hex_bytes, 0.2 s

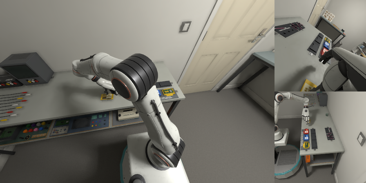R -171 575 458, 2 100 0, 99 -2 10, 115, tips 21 -2 177, 34 135 178, 9 134 178, -14 57 94, -30 56 84. Base. Camera 636, 0 78 63, 100 0 0

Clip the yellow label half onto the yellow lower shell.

8295C78197F27FF839277800800800800800800800800800800800800800800800800800800
